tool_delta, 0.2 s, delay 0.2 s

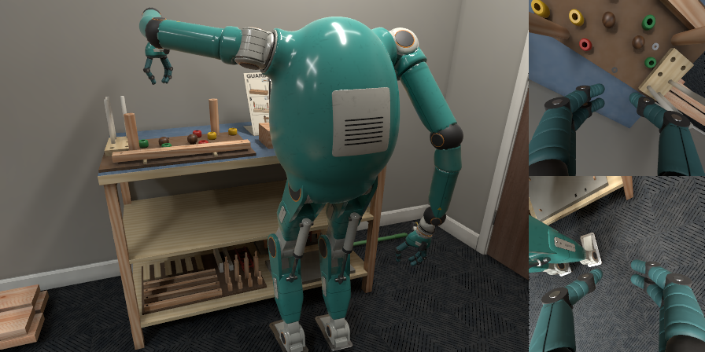R 538 824 1184, -22 94 25, 98 21 5, 39, tips 0 -29 145, 12 28 147, -12 28 147. L -432 172 1521, 0 100 0, -67 0 -74, 34, tips 0 26 146, 12 -25 147, -12 -25 147. Base. Camera 1237, 0 37 93, 100 1 0

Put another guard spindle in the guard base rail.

R500499500500500500501t500500500i500500500m500500500 L499501501500500500501t500500500i500499500m500500500 B499539501
